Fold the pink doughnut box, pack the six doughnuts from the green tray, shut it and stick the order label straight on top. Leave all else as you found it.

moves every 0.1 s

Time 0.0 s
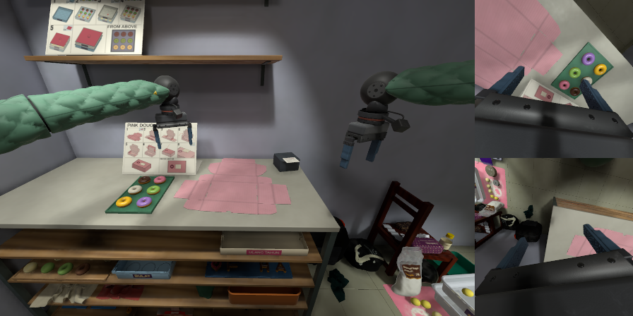C524 R594561377500600500408500461110e670493276 L437563421500600500408500462110e368525316

R500498498 L499498498
hold
L501499498500499499500
L503499498500499498500
L505500497500498497500e505503504
L507499496500497495500e504502504
L510499496499497494500e505502504
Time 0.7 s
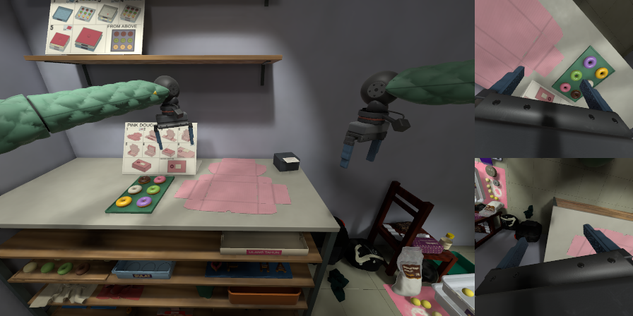C524 R594561377500600500408500461110e670493275 L439563421504600500409503459110e367525316

L512499495499496492500e504502504
R499499499 L514500495498495491500e504504504
L516499494498493490500e503504504
L519498493497493489500e503504503
L520497492497492488500e502504503
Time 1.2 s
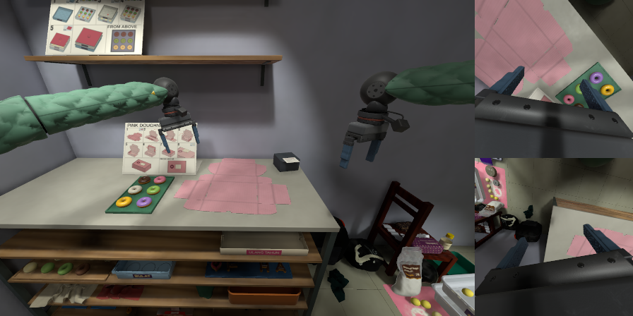C524 R594561377500600500408500461110e670493276 L447564419520598497415516450110e366525315

L522495492496491486500e501504502
L524493492494489485500e501503501
L525492491493488484500e501504502
L527490491492487483500e501504502
L527487491490486482500e500504501
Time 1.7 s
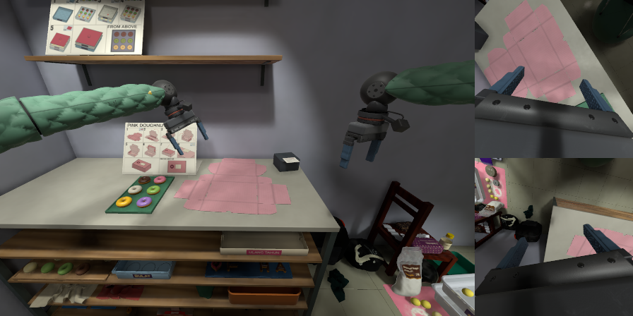C524 R594561377500600500408500461110e670493276 L460561415545589494432530432110e364525314

L527483491489485481500e499505501
L526481492487484480500e499507502
L526478493485483480500e499506501
L525476494483482479500e499505501
L523472496481482479500e498505500
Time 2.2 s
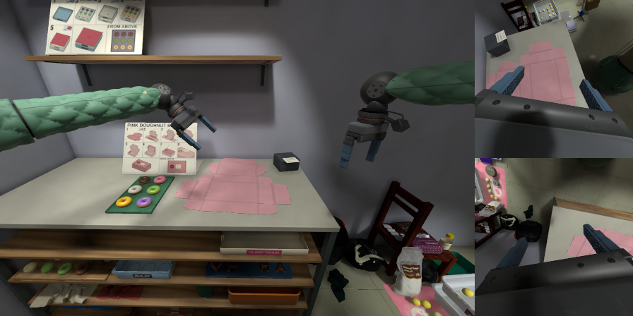C524 R594561377500600500408500461110e670493276 L473552412574567492466527410110e361525312

L520470498478482478500e498506500
L517468500476481478500e498505500
L514468503474481477500e497506499
L510467506473481477500e497506500
L506467509471482478500e497507500
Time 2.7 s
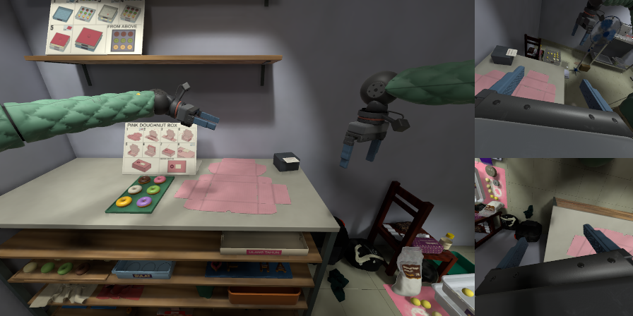C524 R594561377500600500408500461110e670493276 L482536414595531500503490400110e358525309

L502468512468482477500e497507500
L497470515466482477500e497507500
L493473518464483477500e496505498
L488476521463483476500e496505498
L485482522462484476500e496505498
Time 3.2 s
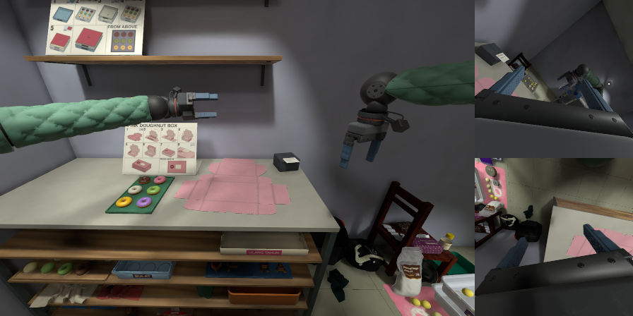C524 R594561377500600500408500461110e670493276 L481523423598498522514431429110e354526306

L481488523460485475500e496506498
L478493524459486475500e496505498
L476500525458486475500e496505498
L475506524458487475500e497505499
L474512521458487475500e497505499
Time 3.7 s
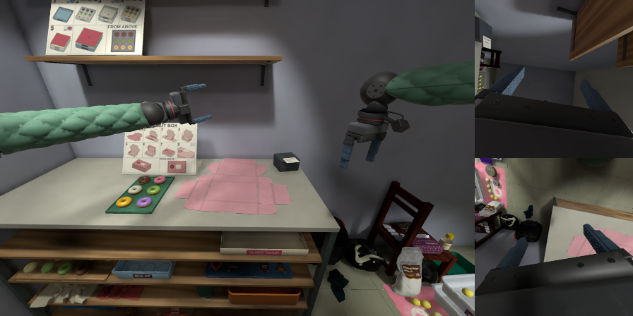C524 R594561377500600500408500461110e670493276 L470521436584486553485401497110e351527303

L473519518458487475500e497503498
L474525515457488474500e497502498
L476531511457489474500e498500498
L478535507457489474500
L483537501458489477500
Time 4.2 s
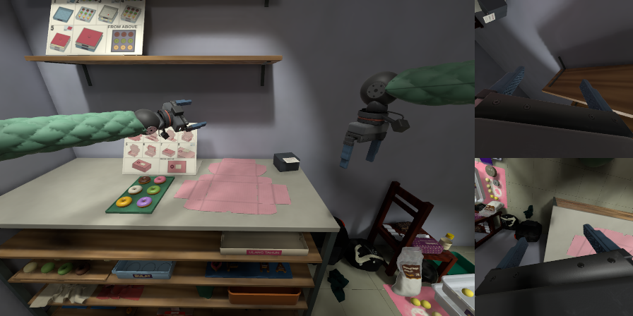C524 R594561377500600500408500461110e670493276 L457535444567501575441441554110e346529300

L496527500464490485500e507493505
R500498498 L511512500471491494500e516487512
L516513499474491500500e520488516
L504519498474490503500e517490513
L491528495474489503500e512494509
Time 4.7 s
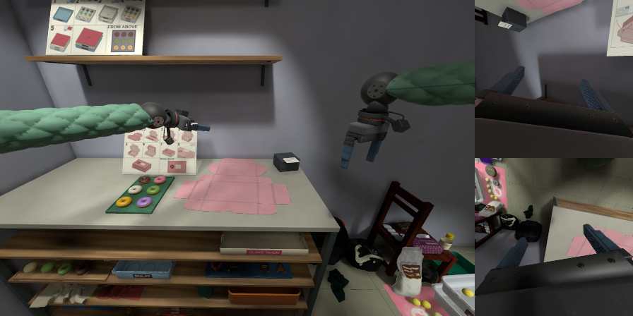C524 R594561377500600500408500461110e670493276 L459547445554536576424482563110e351524302

L485528492474489504500e511495508
L485527488475488504500e511496509
L486523485476489505500e511497509
L487521482477489505500e512495509
L487518480478489505500e512496509
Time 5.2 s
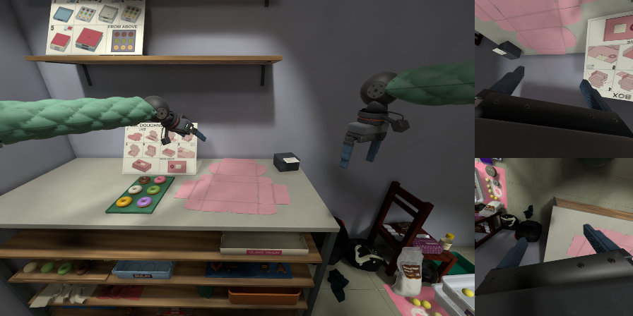C524 R594561377500600500408500461110e670493276 L452561439537569562413502550110e354520304

L487515478479489505500e511496508
L487513477480490505500e511496508
L488510477481491505500e511497508
L489507477482492505500e511498509
L489505477483492505500e510498508
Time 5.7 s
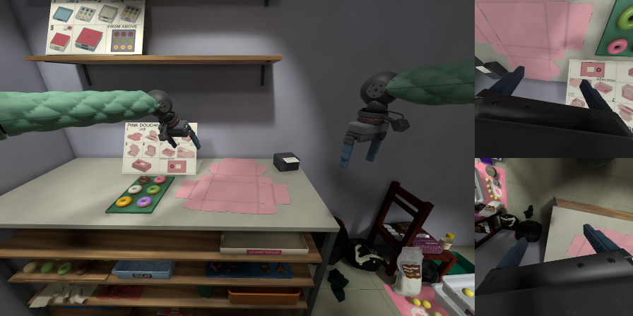C524 R594561377500600500408500461110e670493276 L445568428521590539406508532110e357516305

L490503477484492505500e510497507
L491501478486493505500e509500507
L491500478487494505500
L492499480488494505500
L493498482489495505500
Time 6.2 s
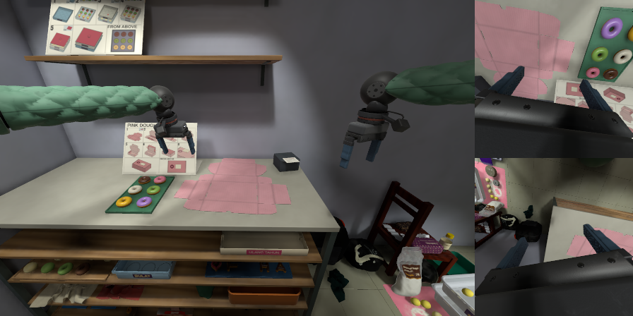C524 R594561377500600500408500461110e670493276 L441569418509598518402506518110e360513306

L494497483491496504500e509501508
L494497485492496504500e507503507
L495497486493496503500e507502507
L496496488494497503500e508500507
L496497490495498502500e507502507
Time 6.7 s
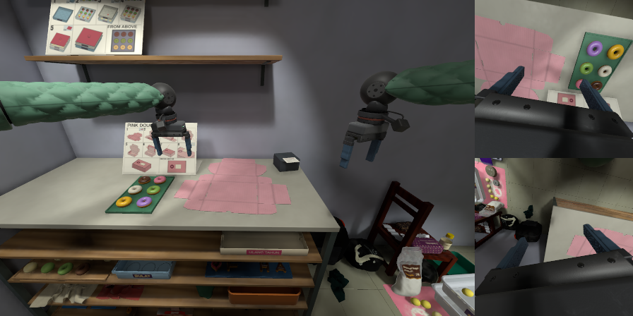C524 R594561377500600500408500461110e670493276 L438568411502600504401502511110e361512306

L497497492496498502500e506503506
L498497495497499501500
L499498496
hold
hold
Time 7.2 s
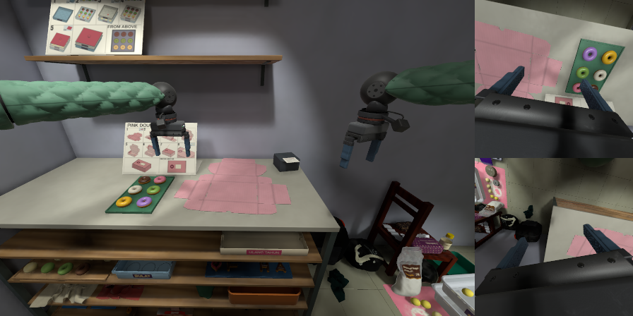C524 R594561377500600500408500461110e670493276 L438568409500600500400500509110e362512307

hold
hold
L499498498
L499497497
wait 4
B506497500
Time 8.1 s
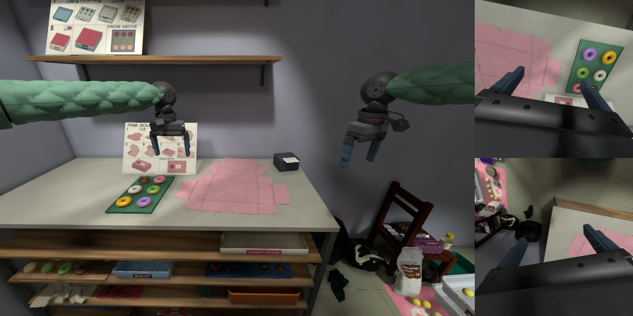C524 R594561377500600500408500461110e670493276 L437568409500600500400500509110e361512306

B514494500
B521491500
B522490500
B519491500
hold
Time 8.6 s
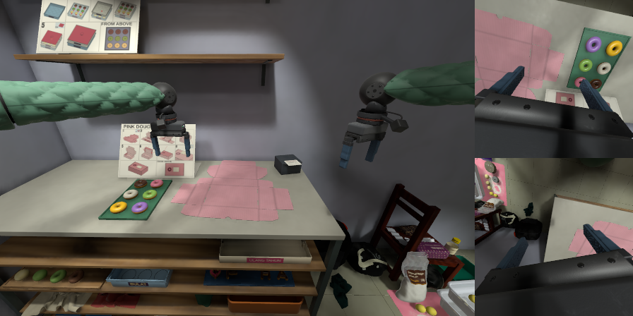C524 R594562377500600499408499461110e670493275 L438569409500600499400500509110e362512306

hold
hold
hold
hold
hold
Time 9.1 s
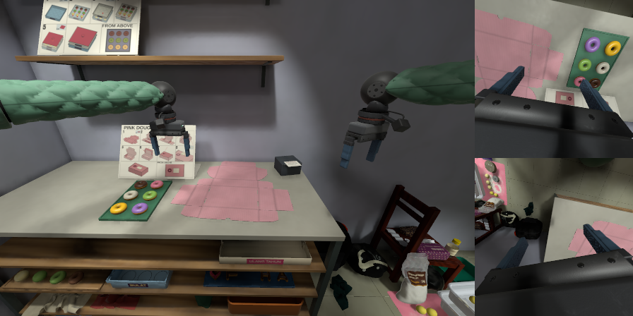C524 R594561378500600500408500461110e670493277 L437567409500600500400500509110e362512308

hold
hold
hold
hold
hold
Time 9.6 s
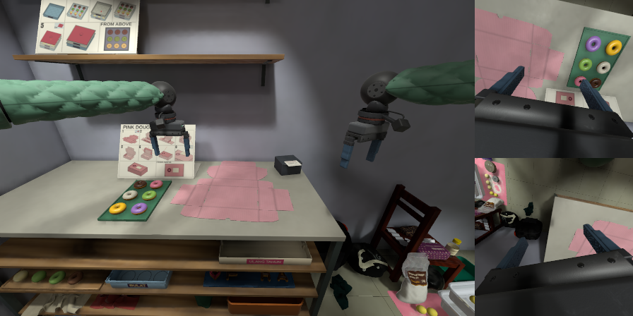C524 R594561377500600500408500461110e670493276 L437567408500600500400500509110e361512306

R490507502500504500460 L500507497500500500460
R479515505500508500460 L499514494500500500460
R467522507500509500460 L497521491500500500460
R461525508500509500460 L497525489500500500460
R459527507500509500460e490511551 L498527488500500500460e496513502
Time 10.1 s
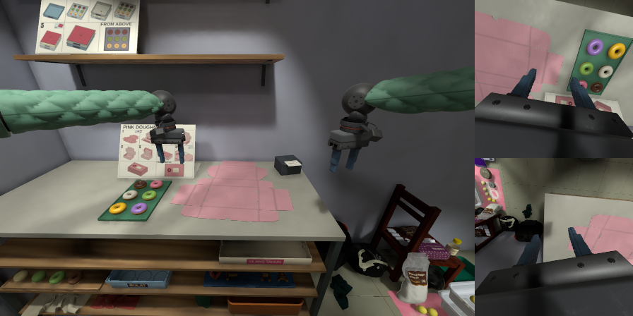C524 R582569380500600499404500472045e667492288 L437576406500600500400500509059e358516306

R460527507501508500460 L499526489500500500460e496513502
R461526507501507501474 L499524489500500500461e496513502
R462525508501506501500 L499525489e497513503
R461526508500506500500e467484546 L498526490
R461528508500507500500e459477546 L499527491
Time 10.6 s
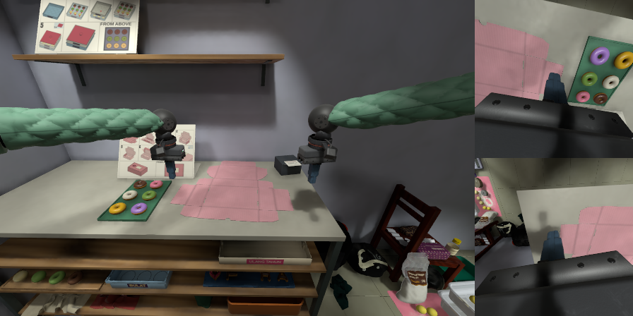C524 R563584385500600499401500485000e657490309 L436590401500600500400500509000e355520304

R460533508501508500500e456480548 L499529492
R464537507501509501500e459489547 L499530493
R473538505501509501500 L499528495
R484534503501510501500 L500522497
R493526500501510501500 L500515498
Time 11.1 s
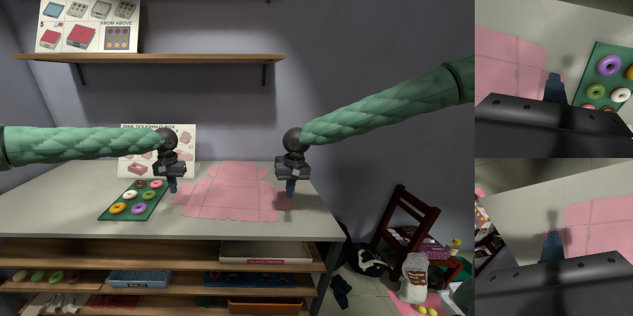C524 R548602388501600500400501501000e640483327 L437605398500600499400500509000e354527305

R498518499500509501500 L500509498
R500508499501505500500 L500504498
R500501499501502500500
hold
hold
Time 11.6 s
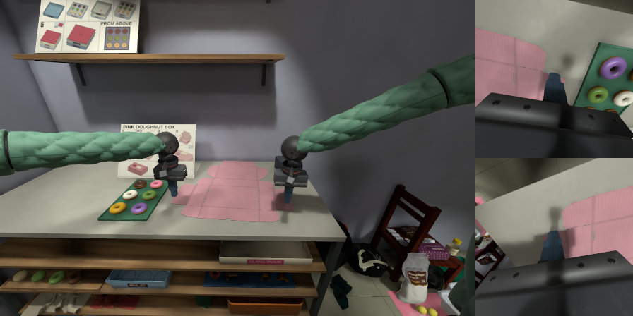C524 R547608388500600500400500509000e638484330 L437608398500600500400500509000e353529305

hold
hold
R500497498
hold
hold
R499498498
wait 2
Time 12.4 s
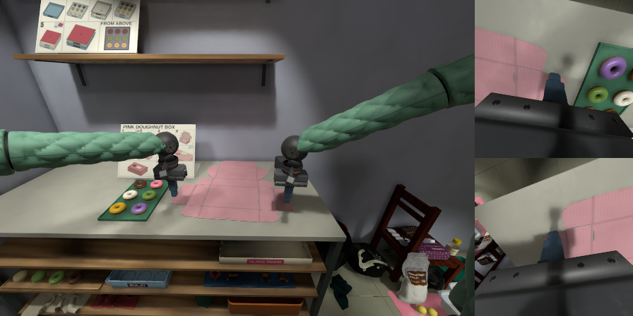C524 R547607388500600500400500509000e638484330 L437608398500600500400500509000e353529305

R499507499 L500508499
R497522500 L501521498
R496533500 L503533498e506518510
R495535500 L503534499
R495528499 L505528499
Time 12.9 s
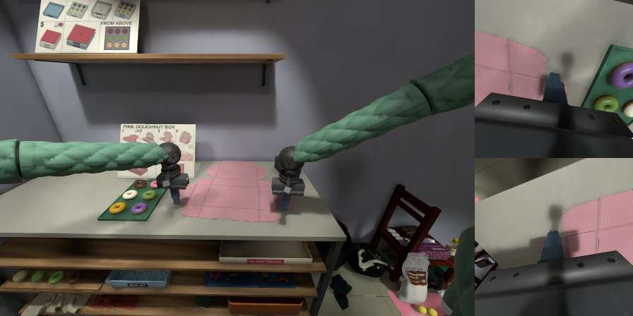C524 R546619388500600500400500509000e633487337 L438619398500600499400500509000e354534307

R495519498 L505519498
R495510499 L505511497
R496506498 L504507497
R496503499 L504504498
L506503499
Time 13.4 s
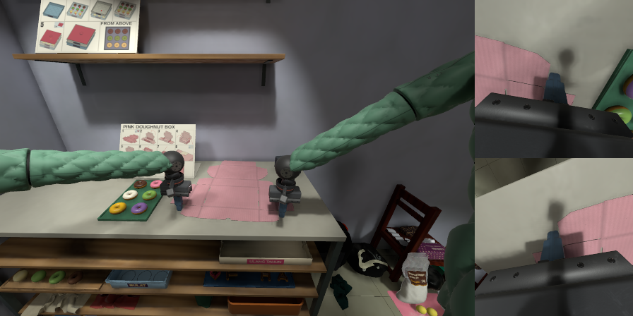C524 R544625389500600500400500509000e630488342 L440625398500600500400500509000e355537309

R497502500 L506501499
L505499499
L503494499
L503487499
L507479498e506491503
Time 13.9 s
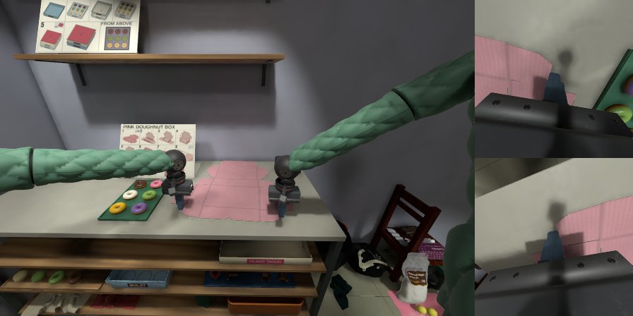C524 R544625389501600500400501509000e629488343 L441623398499600500400499509000e356537310

L512475498
L518473497
R498502500500500501500 L522475497
L527479496
L531484496
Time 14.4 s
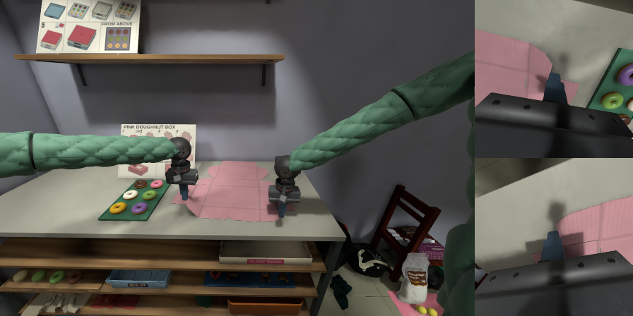C524 R544625389501600500400501509000e629488343 L449610398499600500400499509000e360529312

L530496496e517500513
L525503497
L524508497500500497500
L529509496500500494500
L531511496500500492500
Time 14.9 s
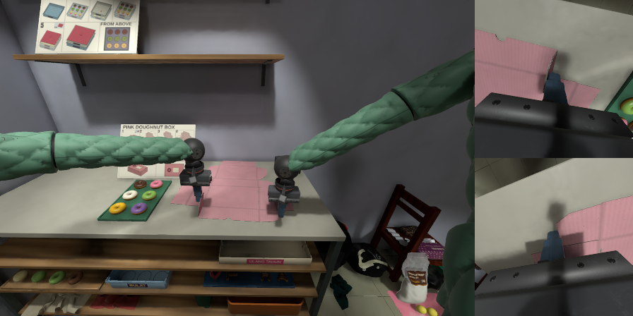C524 R543625389501600500400501509000e629488343 L463613396503600499400503509000e366531317

L529517496500500492500e510523512
L523521497500500494500e510521511
L515521498500500496500e508520509
L508518498e506518507
L502512499e505511505
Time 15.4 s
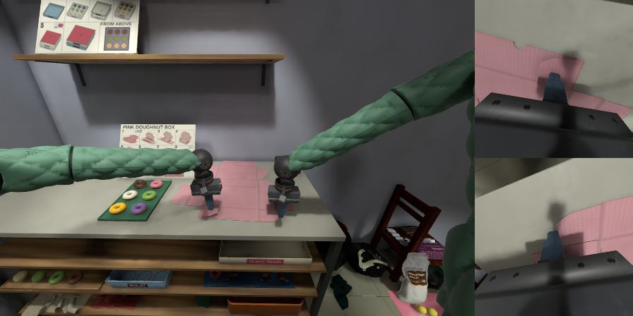C524 R543625389501600500400501509000e628488343 L473623395512599499401512509000e369540320

R497502500 L500506498e504508504
hold
R496500500
R496497500
R496492500
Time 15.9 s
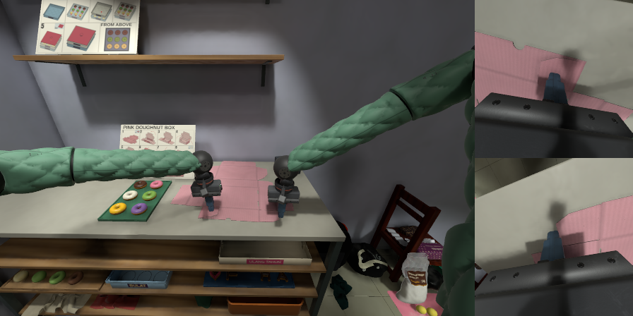C524 R543625389501600500400501509000e628488344 L473623395512599499401512509000e369540321

R495486500
R492479499
R486474500
R481473501
R476474501e484490504
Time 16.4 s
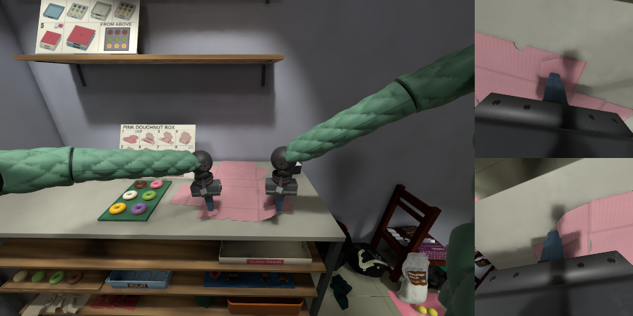C524 R539616389501600500400501509000e627484341 L473623395512599499401512509000e368540320

R472479501
R469484501e482499513
R470495501e489514520
R476504501e489518522 L501505498
R476510501501500503500e485515522
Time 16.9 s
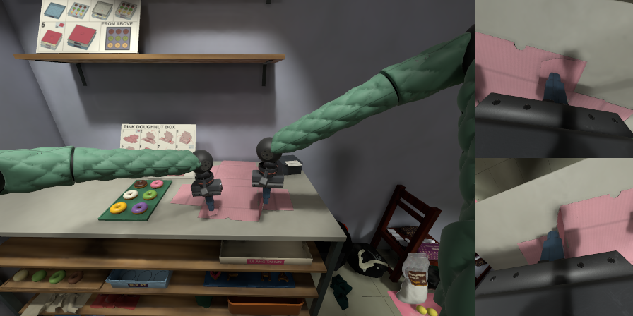C524 R526610390501600500400501509000e621483345 L474623395512599499401512509000e370540321

R470510502501500506500e482511522
R468511502501500508500
R469516501501500508500
R476521500501500506500e487521523
R484522500500500504500e495529523
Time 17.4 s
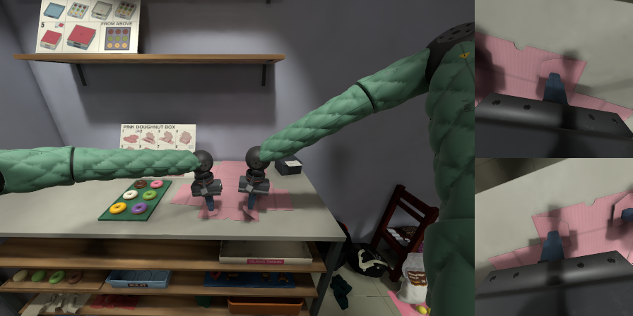C524 R512618391490600501401490509000e613489355 L474623395512599499401512509000e370540321

R492517500e501528518
R497511499e498518512
R499498499 L501498498
R501485500501500499500 L500487499500500501500
R503470504 L497472504e506489502
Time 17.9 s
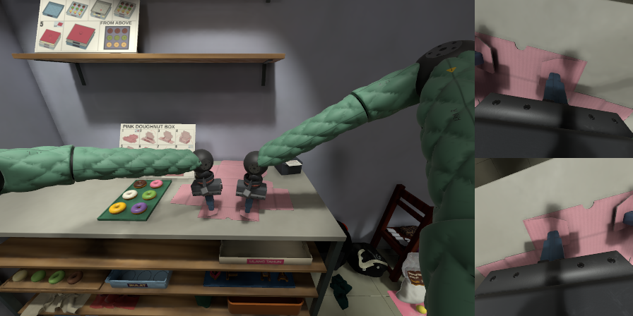C524 R510621392489599501401489509000e615494356 L474621395511599499401511509000e370539320

R507459508500500498500 L494459509501500502500e507481501
R513459517500500498500 L489458519e509485503
R519469528500500498500 L486468531500500502500e513495507
R525481538499500498500 L480480542e517502511
R528489542499500498500 L479489546500500502500
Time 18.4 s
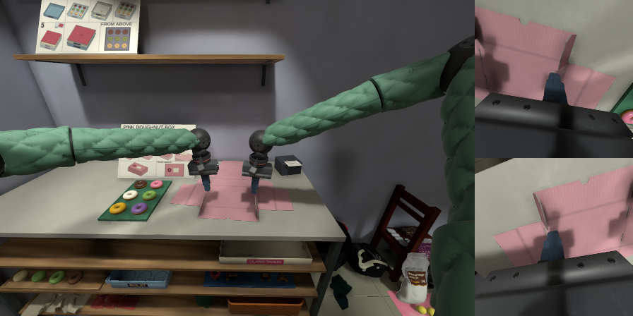C524 R518605403491600501401491509000e623492351 L468605408508600499401509509000e373531321

R530495541500500497500 L476494546501500502500
R532496539 L475496543501500502500e521511514
R534498538501500498500 L472498543501500502500e523513515
R536500537500500498500 L471500542501500503500e526516517
R536503537500500497500 L471503542e528517517
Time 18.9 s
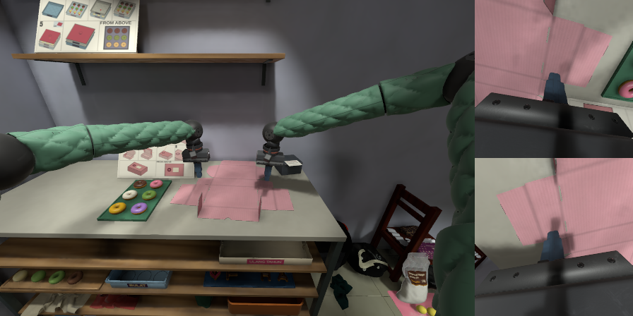C524 R535604424495600500401495509000e628498350 L455604431505600499401505509000e382535326

R535504537e495511510 L471505542501500502500e531518519
R532506534501500498500e491507511 L472507540501500502500e534520519
R529509530501500498500 L475510535501500503500
R520514520501500497500 L482515524
R510518510 L491520512501500502500
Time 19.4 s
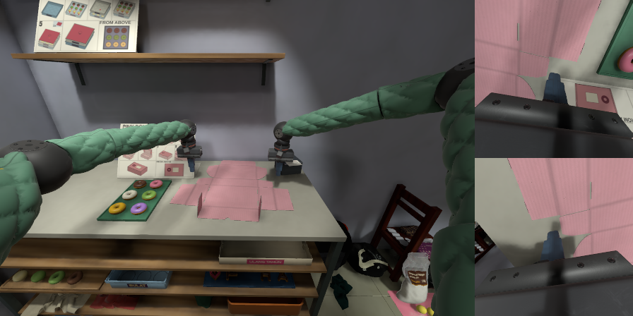C524 R550610440498600500400498509000e628502352 L442610450502600499400502509000e393542332

R503515502500500498500 L496516503
R500506500 L500507499501500501500
hold
hold
R500501498 L500501498
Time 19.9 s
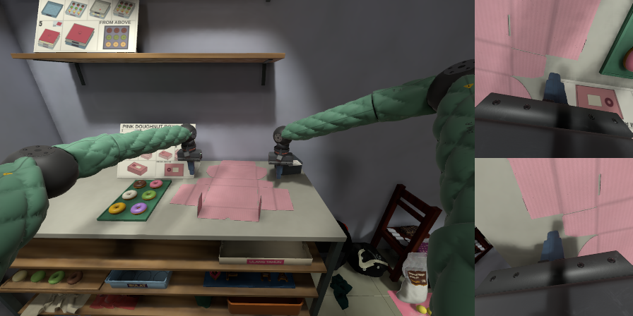C524 R551614441500600500400500509000e626503354 L442614451500600500400501509000e394544333

R497514499 L502515498
R494527499 L504528497e514522507
R493527500 L505528497e515520507
R495517499 L504517498
R496508498 L504508498
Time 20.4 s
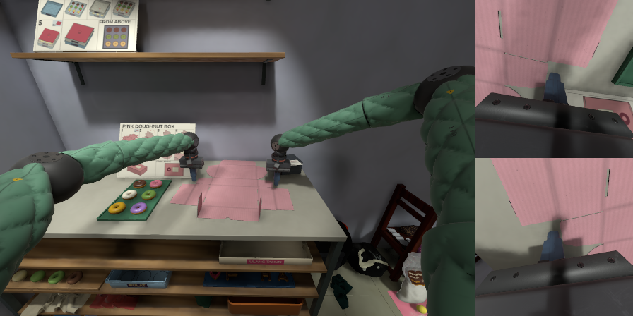C525 R549624441500600499400500509000e623506357 L444624451500600500400501509000e395548333

R496504498 L504505497
R496501499 L505503497
R496502499 L506502497
L505500498500499500500
R497502499 L503497499
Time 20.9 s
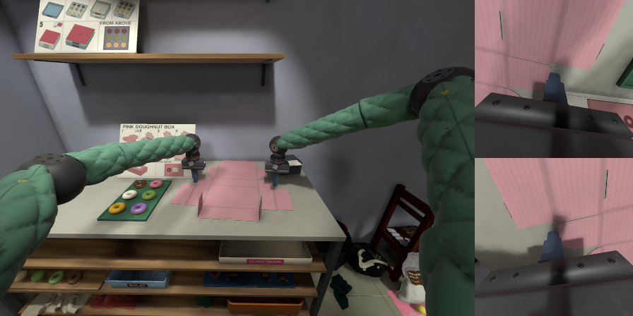C524 R548625442500600500400500509000e621506359 L445625451499600500400499509000e396549335

L504491499
L505484498
L509477497
L514474497
L520474497e519494506
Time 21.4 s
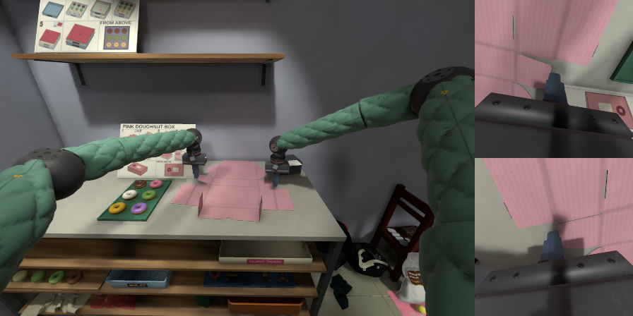C524 R548625442501600500400501509000e621506359 L447617451499600500400499508000e397546334

L525477497e522493506
L530481496
L532488496
L527499497
L522505497500500498500
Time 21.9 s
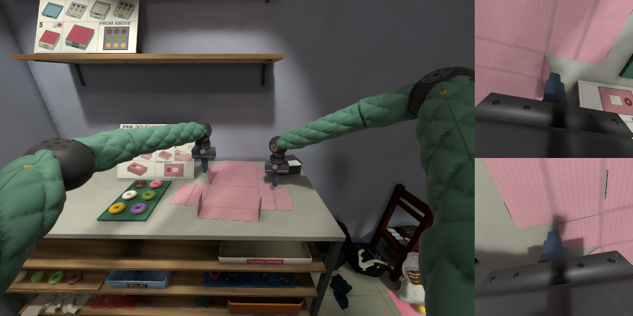C524 R548625442501600500400501509000e621506359 L460610450499600500400499508000e403541336

L525509496500500496500
L529509496500500493500
L531514496500500492500e519519507
L528519496499500492500
L520520497
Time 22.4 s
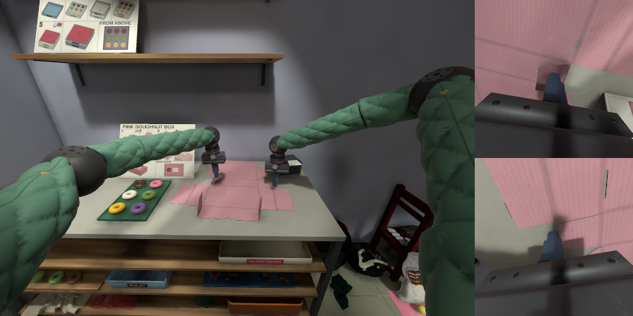C524 R548625442501600500400501509000e621506359 L475617448510600499401510508000e408547338

L511520498500500497500
L505515498
L501509498
L500505498
R496501499
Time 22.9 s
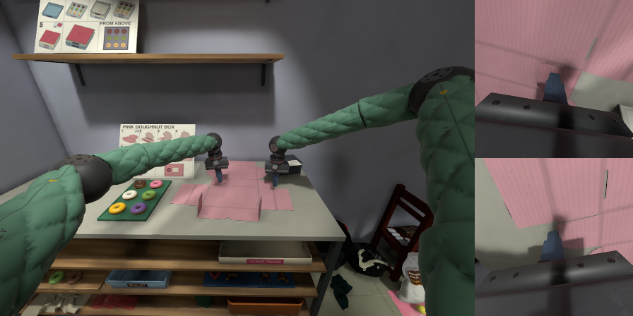C524 R548625442501600500400501509000e621506360 L478623448513599499401513508000e408552339

R496499499
R495496499
R495490499
R494482499
R489476499
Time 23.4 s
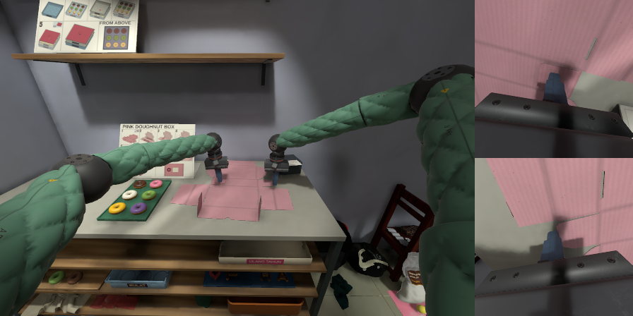C524 R547622442501600500400501509000e621505359 L478623448513599499401513508000e408552338

R484473500
R478473500
R474475501
R470480501
R468487501
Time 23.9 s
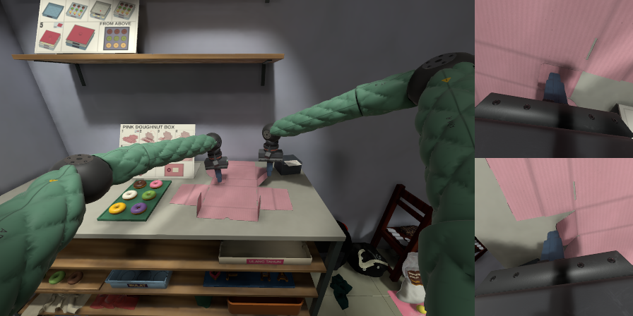C524 R538609443501600500400501509000e615499359 L477623449512599499401512508000e408552339

R471501501
R475513501
R473512501501499504500
R468509501501499507500
R468513501501500509500
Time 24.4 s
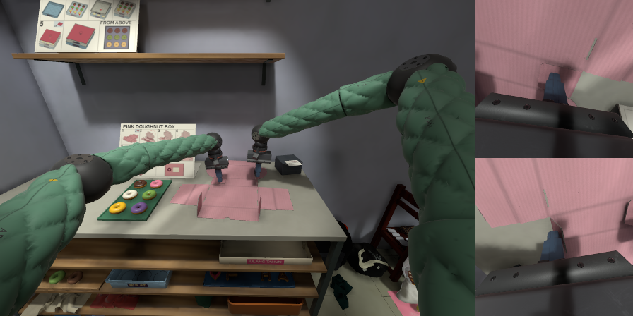C524 R524613444496600500400496508000e608500364 L478623448512599499401512508000e409552338

R471518501501500508500
R480520500501500505500
R487519500
R494514499
L502502498
